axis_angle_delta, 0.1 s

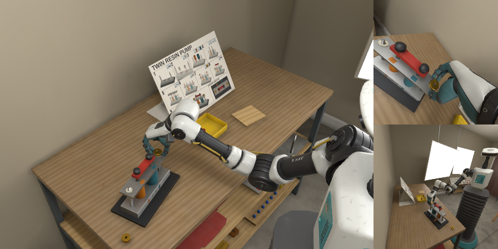R 567 -364 139, 0 0 -100, 100 -9 0, 34, tips 14 22 124, 24 72 125, 6 71 125, -10 40 63, -22 40 56. Base. Camera 254 481 1061, 18 -73 -66, -97 -24 0

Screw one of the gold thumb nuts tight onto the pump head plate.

position: 0.0 -0.2 0.1; rotation: 0.00 0.00 1.00 26.5; gripper: 3.4; thumb: 0.0 0.0 0.0; index: -0.1 0.0 0.0; middle: 0.0 0.1 0.0; ring: 0.0 0.0 0.2; little: 0.1 0.0 0.1
base: 0.0 0.0 0.0
